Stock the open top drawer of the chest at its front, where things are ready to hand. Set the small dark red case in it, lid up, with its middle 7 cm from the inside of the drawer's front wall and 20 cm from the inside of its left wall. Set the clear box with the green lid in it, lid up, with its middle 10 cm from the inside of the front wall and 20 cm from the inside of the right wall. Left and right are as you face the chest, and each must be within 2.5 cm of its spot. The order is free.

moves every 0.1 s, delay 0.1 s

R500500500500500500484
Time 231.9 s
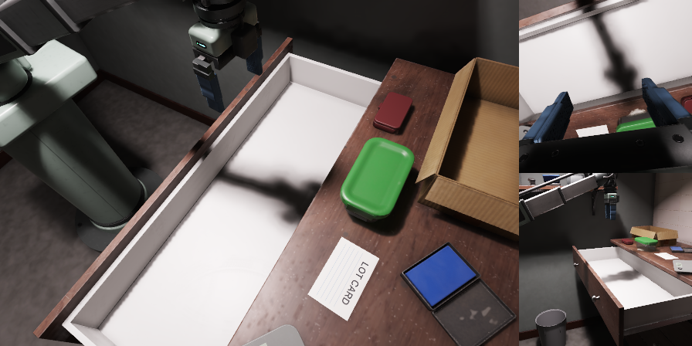C558 R479600349500600500560500580094e458551358

R505502502500502500500
R512506504500506500500
R521510508500511500500
R529513510500515500500
R534516512500517500500
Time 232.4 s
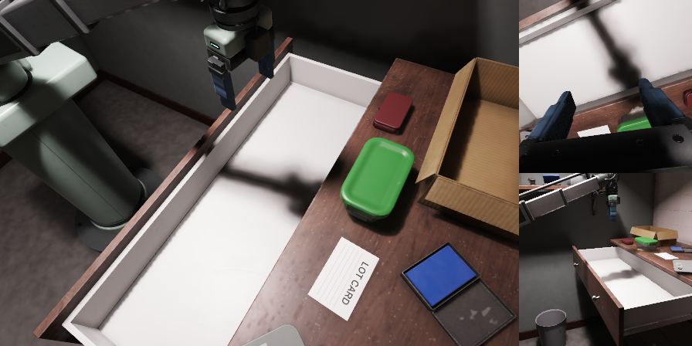C558 R486603352500600500569500572082e462553359

R535517512500518500500
R536517513500519500500
R535516511500518499500
R535516512500518499500
R535517513500518500500
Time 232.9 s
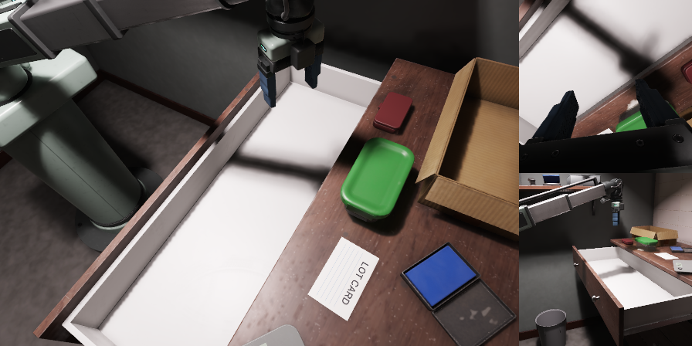C558 R505612357500600500589500545078e480561364

R535517512500518500500
R534515512500518499500
R536517513500518500500
R535516512500518500500
R535516512500518499500
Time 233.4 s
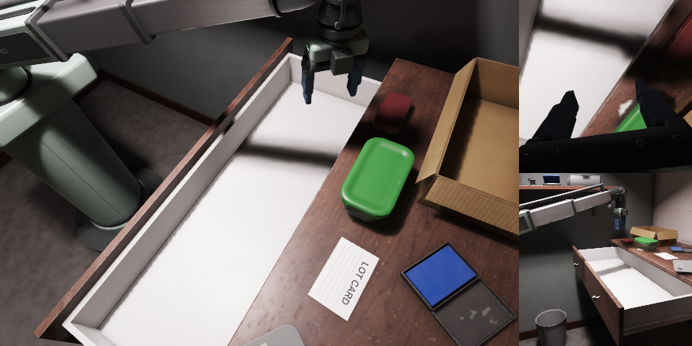C558 R526622364499600500600501510078e503570370

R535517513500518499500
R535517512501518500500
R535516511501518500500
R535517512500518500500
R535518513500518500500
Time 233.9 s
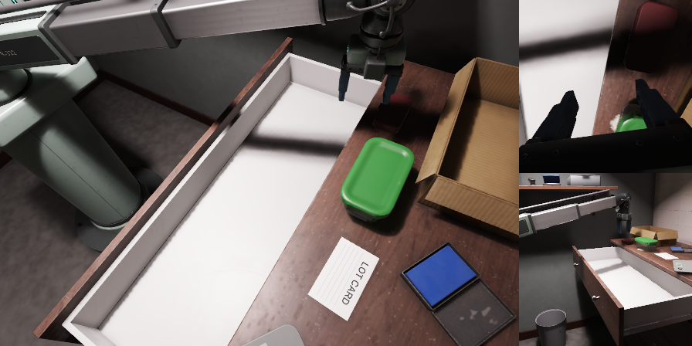C558 R545631369500600500597500476078e521578374

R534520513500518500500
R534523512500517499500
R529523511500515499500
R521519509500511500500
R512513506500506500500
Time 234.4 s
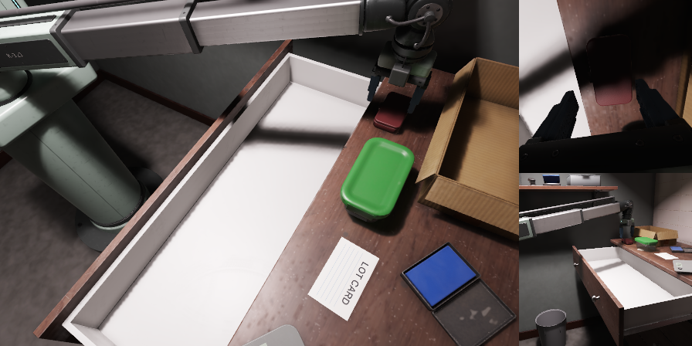C558 R561642375500600500586500449078e537588379

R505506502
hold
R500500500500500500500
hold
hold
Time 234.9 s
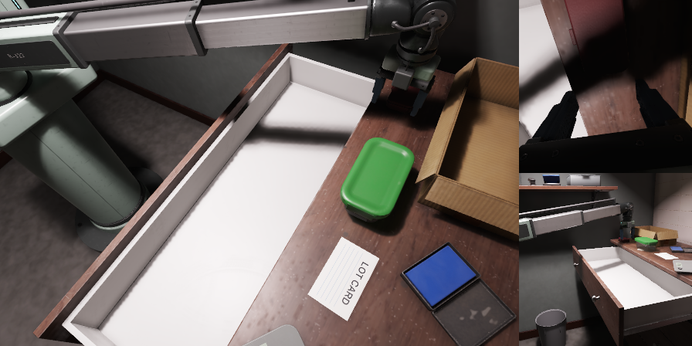C558 R563644376500600500585500448078e538589380

R501499501
R505498508
R511498517
R516497524
R518497528
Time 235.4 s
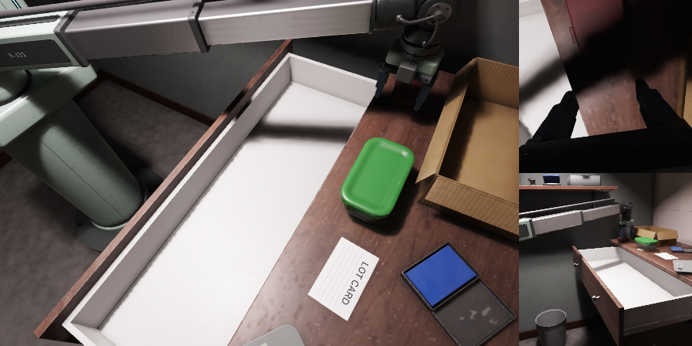C558 R566643380500600500585500448078e540588383

R516501526
R513508520
R507514511
R502517505
R500517500
